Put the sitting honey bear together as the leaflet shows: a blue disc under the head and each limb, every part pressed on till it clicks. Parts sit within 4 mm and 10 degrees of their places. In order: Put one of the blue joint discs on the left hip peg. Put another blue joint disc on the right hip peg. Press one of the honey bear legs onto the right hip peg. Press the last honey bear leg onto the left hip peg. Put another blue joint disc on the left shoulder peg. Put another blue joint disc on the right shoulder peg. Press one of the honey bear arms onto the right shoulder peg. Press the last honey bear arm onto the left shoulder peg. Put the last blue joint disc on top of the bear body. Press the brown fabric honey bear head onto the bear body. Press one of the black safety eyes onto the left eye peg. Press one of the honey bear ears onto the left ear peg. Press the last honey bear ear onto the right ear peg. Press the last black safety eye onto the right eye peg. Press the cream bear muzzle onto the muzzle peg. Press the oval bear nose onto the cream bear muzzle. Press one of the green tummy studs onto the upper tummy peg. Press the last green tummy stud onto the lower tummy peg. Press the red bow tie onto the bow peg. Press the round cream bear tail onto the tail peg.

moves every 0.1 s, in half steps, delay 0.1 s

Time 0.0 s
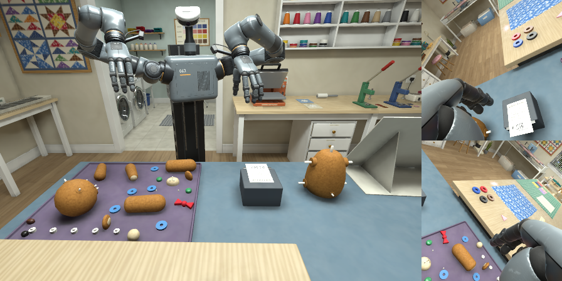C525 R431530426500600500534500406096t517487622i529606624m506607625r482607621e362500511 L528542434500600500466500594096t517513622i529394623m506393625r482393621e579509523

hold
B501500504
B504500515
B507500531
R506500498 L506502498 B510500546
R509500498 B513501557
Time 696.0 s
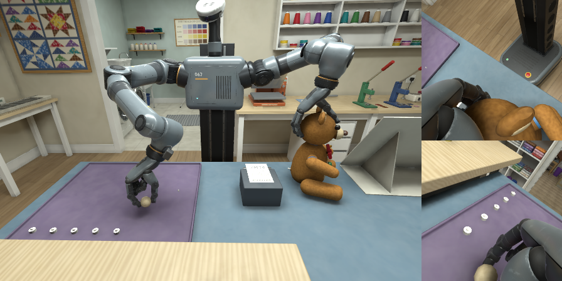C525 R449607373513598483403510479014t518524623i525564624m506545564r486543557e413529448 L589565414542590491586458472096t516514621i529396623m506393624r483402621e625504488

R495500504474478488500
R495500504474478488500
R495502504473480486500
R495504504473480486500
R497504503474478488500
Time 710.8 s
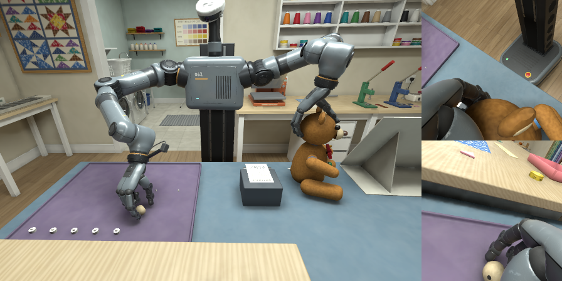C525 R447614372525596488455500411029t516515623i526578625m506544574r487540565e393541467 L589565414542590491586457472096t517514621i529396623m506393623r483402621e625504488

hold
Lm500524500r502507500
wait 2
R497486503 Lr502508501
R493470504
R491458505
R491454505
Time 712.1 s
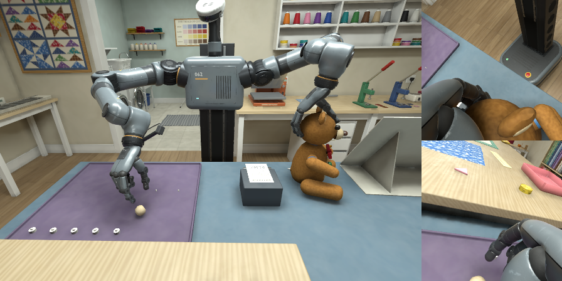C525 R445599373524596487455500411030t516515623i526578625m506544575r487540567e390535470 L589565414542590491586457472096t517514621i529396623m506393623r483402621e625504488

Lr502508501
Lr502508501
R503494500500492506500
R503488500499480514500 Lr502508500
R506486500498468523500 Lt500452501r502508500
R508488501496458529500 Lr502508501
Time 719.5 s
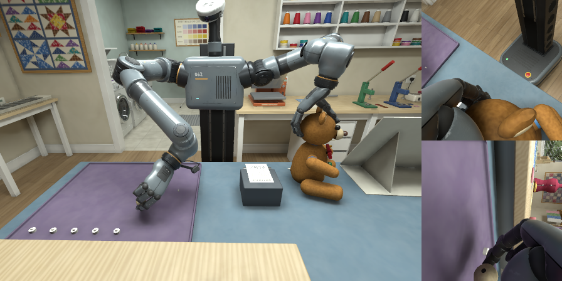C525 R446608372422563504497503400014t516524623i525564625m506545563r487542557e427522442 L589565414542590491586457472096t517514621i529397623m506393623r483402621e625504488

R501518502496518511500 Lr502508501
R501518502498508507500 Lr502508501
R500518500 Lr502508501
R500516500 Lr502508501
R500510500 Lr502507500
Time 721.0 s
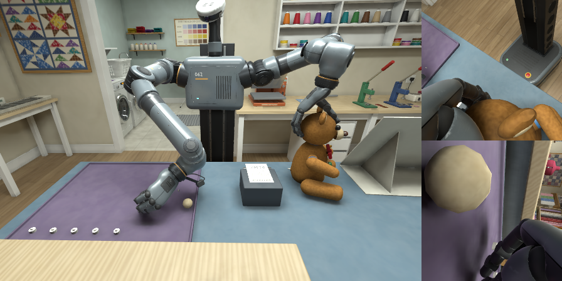C525 R446613373419557512485500401000t517538624i524553626m506544575r487540567e436529439 L590565414541591491586458472096t517514621i529397623m506393623r483402621e625504488

Rt500502499i500496498 Lr502507500
Rt500506498i499493498m500500499r500500499 Lr502507500
Rt500502499i500499499 Lr502508501
Rt500491500i501514502 Lr502508501
Rt501479500i503525501r500500501 Lr502508501
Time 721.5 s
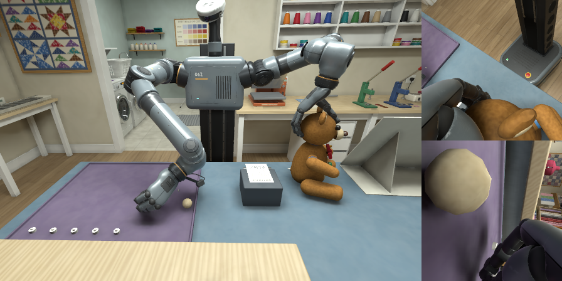C525 R446613373419557512485500401000t516539624i524550625m506544574r487540566e436529439 L590565414542591491586458472096t517514621i529397623m506393623r483402621e625504488

Rt500477500i502525500m500500501r500500501 Lr502508501
Rt500484500 Lr502508501
Lr502508501
Lr502508500
Ri500501500 Lr502507500
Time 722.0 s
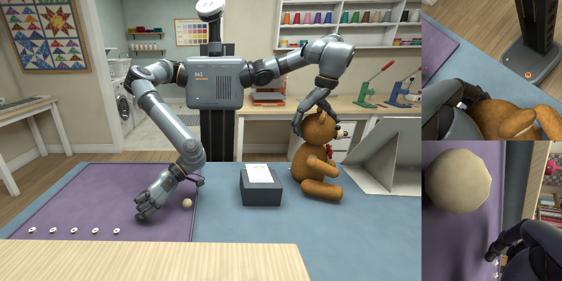C525 R446613373419557512485500401029t516516624i526577625m506544575r487540567e436529439 L590565414542591491586458472096t517514621i529397623m506393623r483402621e625504488

Lr502507500
Lr502508501
Lr502508501
Lr502508501
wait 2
R513490500
R531478497
R540470495 Lr502508501
R539470496 Lt502452501r502508501
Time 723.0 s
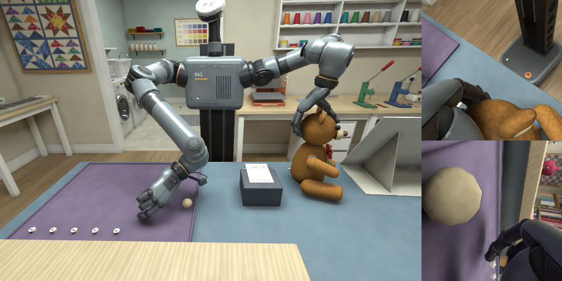C525 R449611372419557512485500401029t516515624i526577625m506544575r487540567e438529439 L589565414542590491586458472096t517514621i529397623m506393623r483402621e625504488

R527480498 L498496501r502508500
Lr502507500
Lr502507500
Lr502508501
Rt500499500i500501500 Lr502508501
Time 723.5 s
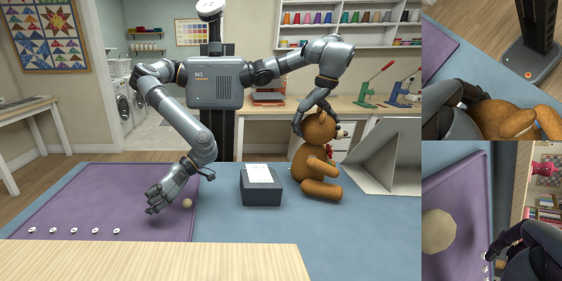C525 R455607371419557512485500401029t516515624i526577625m506544575r487540567e441527439 L590565414542591491586458472096t517514621i529397623m506393623r483402621e625504488

R507488502499498490500
R515470505498498476500
R526456509496496459500
R540452513496494446500 Lr502508501
R551450514497494437500 Lr502508501
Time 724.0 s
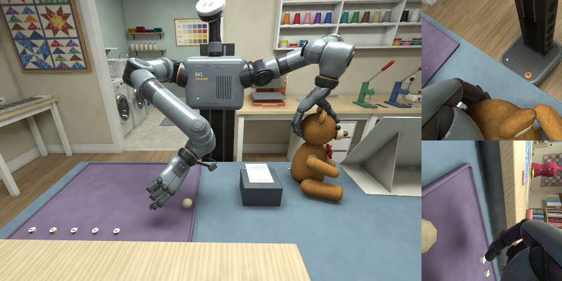C525 R459602372430571509488501401031t516514624i526578625m506544575r487540567e434522440 L590564414542591491586458472096t517514621i529396623m506393623r483402621e625504488

R555458516497492434500 Lr502508500
R551470514495492436500 Lr502507500
R547482515495494436500 Lr502507500
R536500511496496446500 Lr502508501
R521516506496496461500 Lr502509501
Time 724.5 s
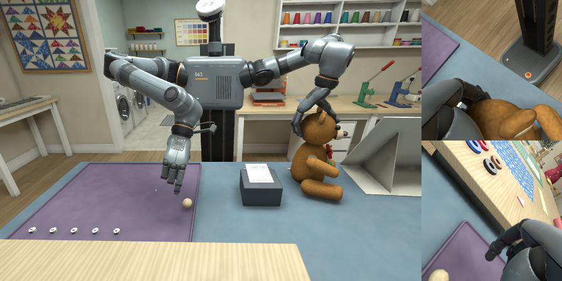C525 R475593376481598502495501400031t516514624i526578625m506544575r487540567e414518448 L590564414542591491586458472096t517514621i529396623m506393623r483402621e625504488

R511516504499498477500 Lr502509501
R504508502 Lr502508501
hold
Lr502508501
Lr502508501
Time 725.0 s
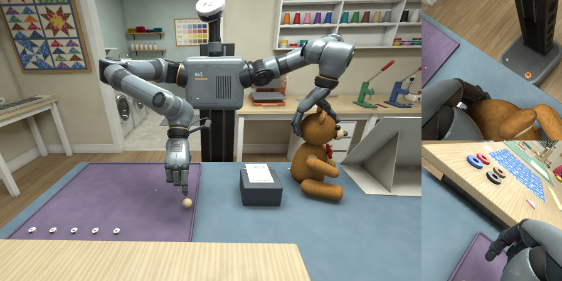C525 R479595376500600500496500400031t516514624i526578625m506544575r487540567e409521451 L589564414542591491586458472096t517514621i529397623m506393623r483402621e625504488

Rt509504501i501507500m500499502 Lr502508501
Rt536522497i502520499m500501519r500499510 Lr502508501
Rt552544483i504543488m500536547r500513537 Lr502507500
Rt544562465i505549479m500589537r496557551 Lr502507500
Rt510567455i505541475m500605503r492597523 Lr502507500
Rt487550465r492585497 Lr502508501
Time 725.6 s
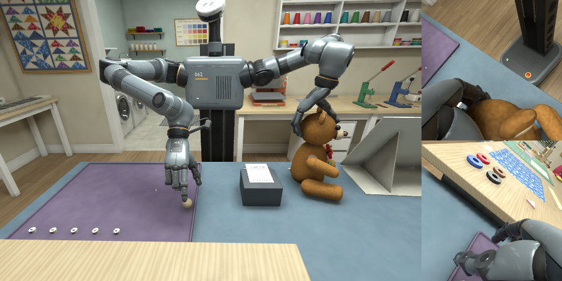C525 R479595376500600500496500400029t570553609i531619616m506578624r487554606e409521451 L589564414542591491586458472096t517514621i529397623m506393623r483402621e625504488

Rt487524483 Lr502508501
Rt492506497i500497504m500504496 Lr502508501
Rt496492507i497471522m500470519r501488507 Lr502508501
Rt491478512i493439529m500424518r505445516 Lr502508500
Rt482465510i492420519m500401481r508411490 Lr502508500
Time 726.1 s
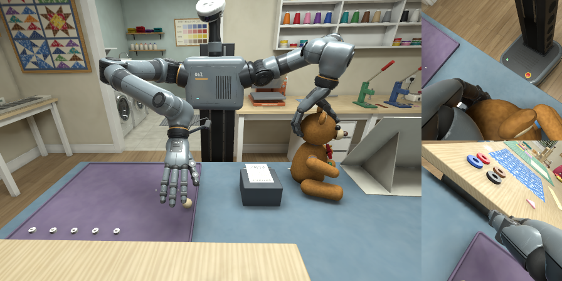C525 R479595376500600500496500400023t560599577i532633607m506645609r479635606e409521451 L589564414542591491586458472096t517514621i529397623m506393623r483402621e625504488

Rt471456501i494434503m500426452r506421459 Lr502508501
Rt472463495i497463496r503458449 Lr502508501
Rt482479495r500490469 Lr502508501
Rt490490495i500501500 Lr502508501
Rt491495494i501508503r500500497 Lr502508500
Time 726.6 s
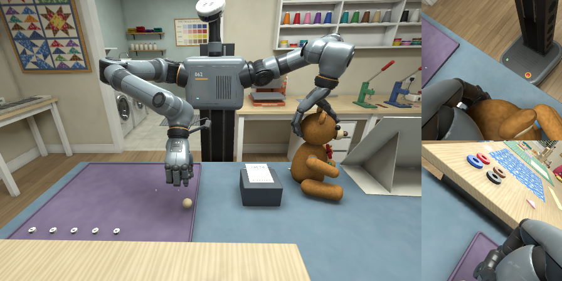C525 R479595376500600500496500400000t535549587i523540621m506544576r487540570e409521451 L589564414542591491586458472096t517514621i529397623m506393623r483402621e625504488

R507500499t491495494 Lr502508501
R519504497t492496495i501513506 Lr502508501
R526516494t492495496i501510504 Lr502508501
R528532492t492495494 Lr502507500
R520528496t493495496i501510504 Lr502507500
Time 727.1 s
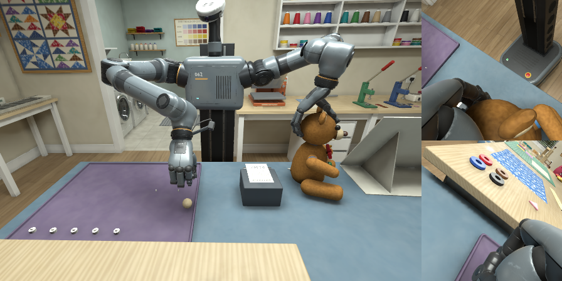C525 R482597376500600500496500400000t534547586i523535618m506544575r487540567e412523449 L589564414542591491586458472096t517514621i529397623m506393623r483402621e625504488

R510512499499498498500t493495494i501519509 Lr502507500
Rt493494496i501516508 Lr502508501
R498500501t493494494i502520509 Lr502508501
Rt494493495i501515507 Lr502508501
Ri502521510
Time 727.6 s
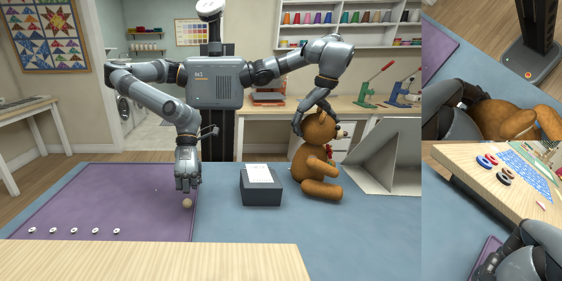C525 R485601375500600500497500400000t535546586i522530615m506544575r487540567e415525447 L589564414542591491586458472096t517514621i529397623m506393623r483402621e625504488

R498504501t494493495i501518509
R498522501i502519509
R500538500t498499498i500505502
R499538498t498500498i500504502
R500532500t498500498
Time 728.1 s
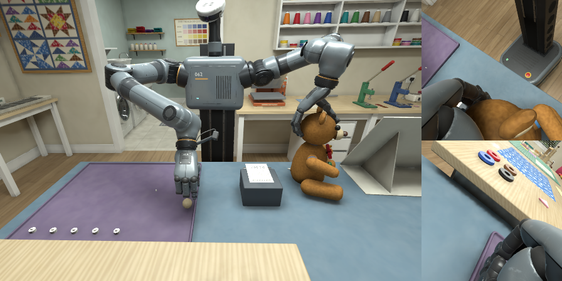C525 R485605375500600500497500400000t529541582i524550624m506544575r487540567e415527447 L589564414542590491586458472096t517514621i529396623m506393623r483402621e625504488

R498526501t497501498i500499500
R498516501i500496499
R498506501500502500500t498502499
R500502500 Lr502507500
Lr502508500
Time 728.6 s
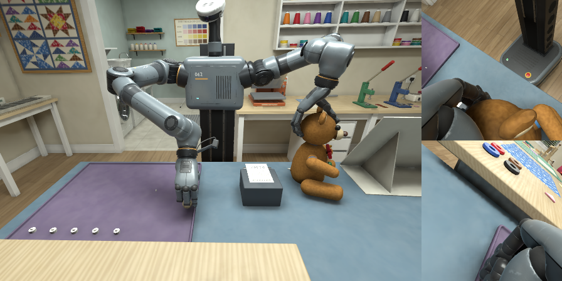C525 R485611375500600500497500400000t525542581i524549625m506544575r487540567e416530446 L589564414542590491586458472096t517514621i529396623m506393623r483402621e625504488

Rt499501499i500499500 Lt502453501r502508501
Lr502508501
R497498503t499501499i500499500 Lr502508501
R493500504i500499500 Lr502508500
R487502503 Lr502508500
R484502503t500501500 Lr502508501
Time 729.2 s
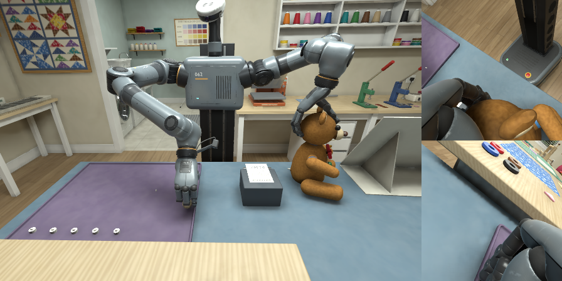C525 R484611375500600500496500400000t524543581i524548624m506544575r487540567e416530447 L589564414542590491586458472096t517514621i529397623m506393623r483402621e625504488

R484502503 Lr502508501
R484500503 Lr502508501
R484502503 Lr502508500
R484504503 Lr502508500
R484504503 Lr502508501
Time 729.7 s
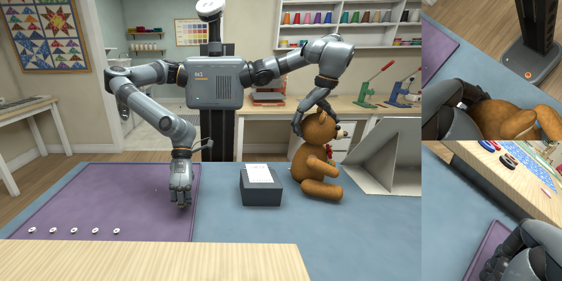C525 R480612376500600500496500400000t524544581i523547624m506544575r487540567e413530448 L589564414542591491586458472096t517514621i529397623m506393623r483402621e625504488

R484500503 Lr502508501
R490488503 Lr502508501
R496466501 Lr502508501
R502450499 Lr502507500
R504448502 Lr502507500
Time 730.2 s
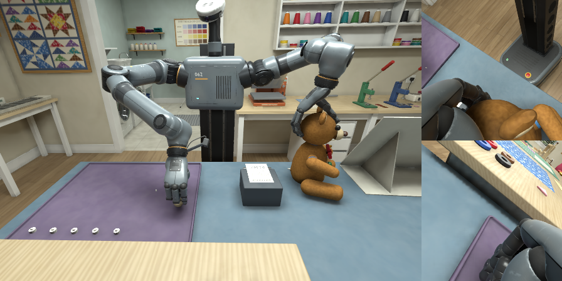C525 R477609376500600500496500400000t524544581i523547624m506544575r487540567e410528450 L589564414542591491586458472096t517514621i529397623m506394623r483402621e625504488

R503456500 Lr502507500
R500476500 Lr502508501
R500494500501498502500 Lr502508501
Lr502508501
R501500502500500500500 Lr502508501
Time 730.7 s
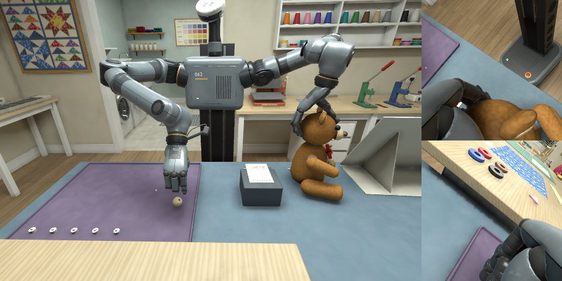C525 R478601376500600500497500400000t524544581i523547624m506544575r487540567e409524451 L589564414542590491586458472096t517514621i529397623m506393623r483402621e625504488

R501500502 Lr502508500
Lr502508500
Lr502508500
Lr502508501
R496500498 Lr502508501
R484498490 Lr502508501
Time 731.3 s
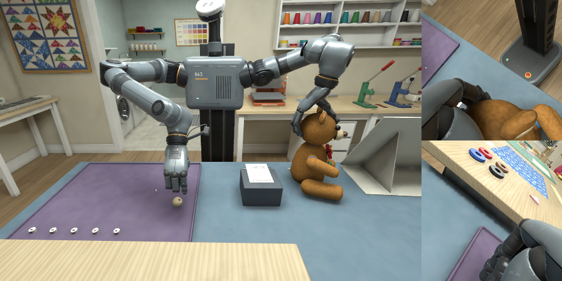C525 R478601376500600500497500400000t524544581i523547624m506544575r487540567e409524451 L589564414542590491586458472096t517514621i529397623m506393623r483402621e625504488

R469498482 Lr502508501
R462512477 Lr502508501
R462526477 Lr502508500
R477520488 Lr502507500
Lr502507500
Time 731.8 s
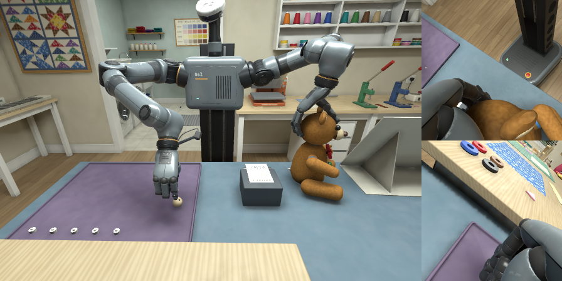C525 R470603372500600500497500400000t524544581i523547624m506544575r487540567e407525452 L589564414542590491586458472096t517514621i529397623m506394623r483402621e625504488

Lr502508501
Lt501453501r502508501
Lr502508501
R500504500 Lr502508501
R500522500 Lr502508500
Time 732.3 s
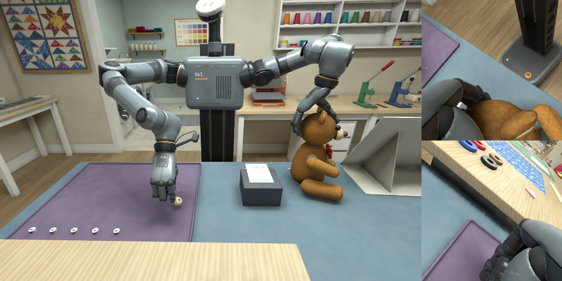C525 R469604371500600500497500400000t524544581i523547624m506544575r487540567e407526452 L589564414542591491586458472096t517514621i529397624m506394623r483402621e625504488

R500538500 Lr502508500
R500540500 Lr502508500
R502534499499500498500 Lr502508501
R502526499 Lr502508501
R500518500 Lr502508501
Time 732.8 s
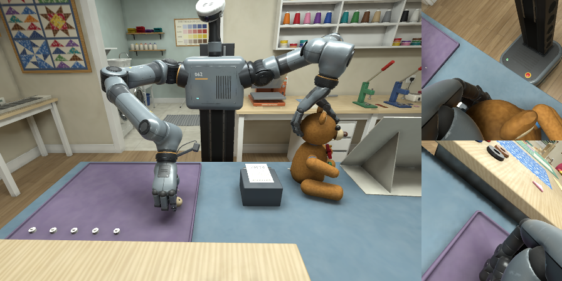C525 R470613371500600500497500400000t524544581i523547624m506544575r487540567e409530451 L589564414542590491586458472096t517514621i529397623m506393623r483402621e625504488

Lr502508501
Lr502508501
R498500501 Lr502508501
Lr502507500
Lr502507500
R500500500 Li496540501r502507500
Lr502508501
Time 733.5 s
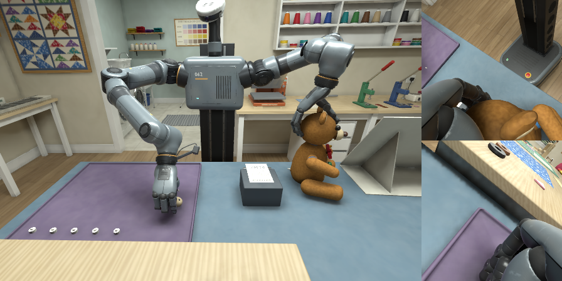C525 R469615371500600500497500400000t524544581i523547624m506544575r487540567e409531451 L589564414542590491586458472096t517514621i529397623m506393623r483402621e625504488

Ri500499500 Lr502508501
Lr502508501
Li496541501r502508501
Lr502508501
Lt500453501r502508501
Lr502507500
Lr502507500
R501500504 Lr502507500
R501498510 Lt502452501r502508501
R502498514 Lr502508501
